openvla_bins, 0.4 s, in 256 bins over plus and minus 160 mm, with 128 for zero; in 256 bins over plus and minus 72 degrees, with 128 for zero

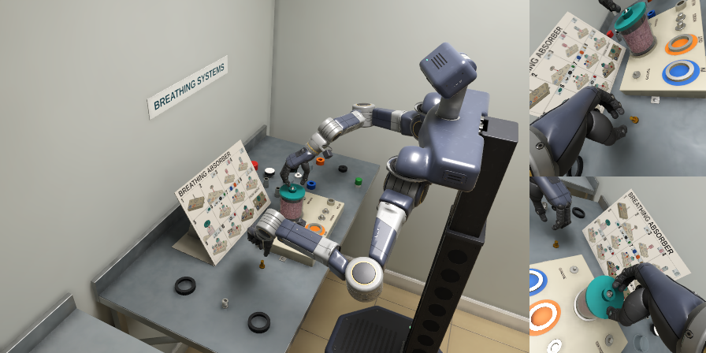R 114 21 1604, -3 83 55, -99 3 -10, 37, tips 15 20 124, 24 72 125, 6 72 126, -10 40 66, -21 39 60. L 0 242 1432, -3 83 56, 24 55 -80, 20, tips 15 -30 124, 24 -64 125, 6 -64 125, -10 -40 66, -21 -39 59. Base. Camera 1928, 3 -83 -56

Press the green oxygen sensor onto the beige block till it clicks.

181 114 174 129 107 114 104 128 128 128 128 129 128 128 129 128 128 128 128 128 128 128 128 128 128 128 128 128 52 128 128 128 128 128 128 128 128 128 128 128 128 128 128 128 128 128 128
